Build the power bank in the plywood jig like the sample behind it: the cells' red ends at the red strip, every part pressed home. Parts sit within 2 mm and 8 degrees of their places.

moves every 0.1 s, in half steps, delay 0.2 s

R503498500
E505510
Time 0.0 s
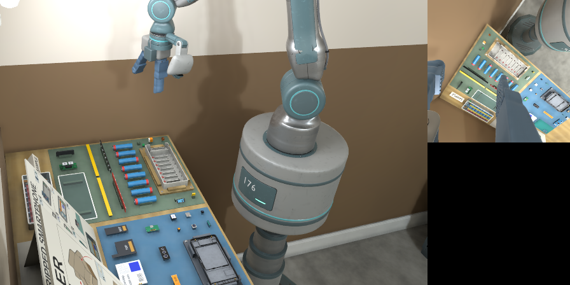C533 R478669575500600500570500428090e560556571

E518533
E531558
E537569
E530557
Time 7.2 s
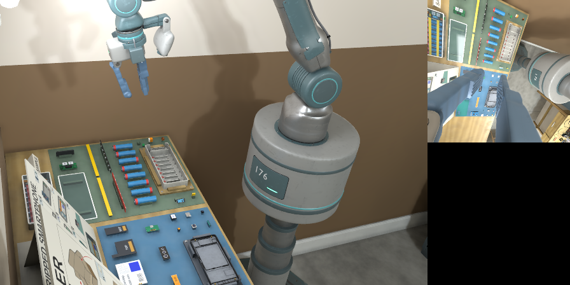C533 R473651533521597509591477535030e545559558

R549586502507496492500
R549586502507496492500
R549586503507498494500
R547586502507498494500
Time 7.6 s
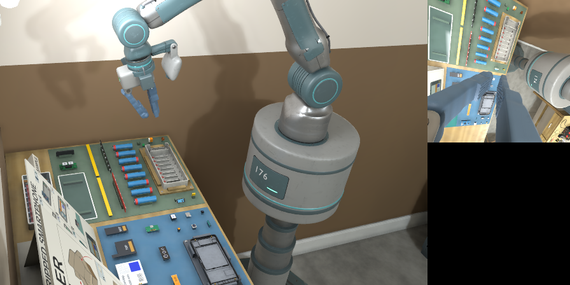C533 R481668534526596514589471536014e543561556

R547586502507498494500
R547586503507498494500
R547586503507498494500
R547584503508498492500
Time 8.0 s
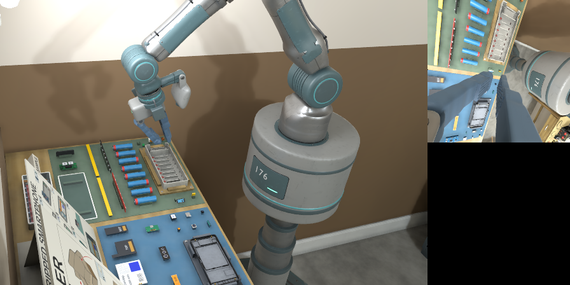C533 R491688534530593519587465535014e538565551

R547586503508498492500
R547584504505498494500
R539568500504498495500
R530550501504498497500
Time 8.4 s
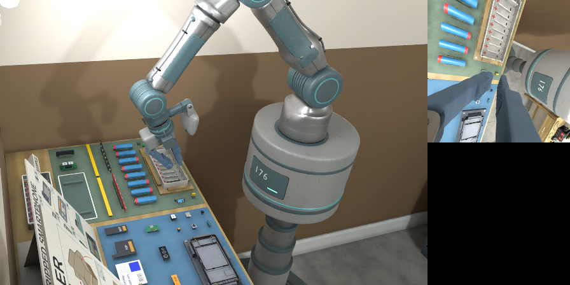C533 R502709535536590526583457534014e529576543

R520534500503498499500
R515522501
R509510500500500500500
hold
